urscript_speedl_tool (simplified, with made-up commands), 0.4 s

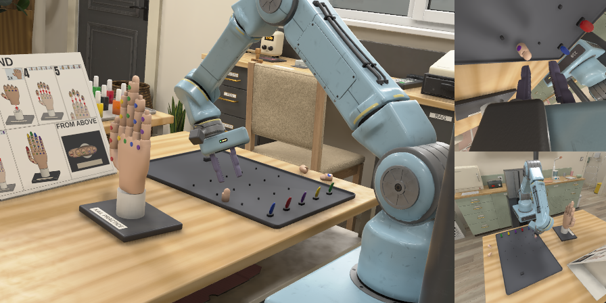R 30 406 1256, 38 85 -37, 92 -40 2, 28. Base. Camera 466, 3 27 96, 100 -10 0

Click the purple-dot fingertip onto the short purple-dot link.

speedl(in_tool([0.006, 0.007, -0.005, 0.47, 0.23, 1.10]), a=5)
rq_move(157)
set_base([0.000, 0.000, 0.000])
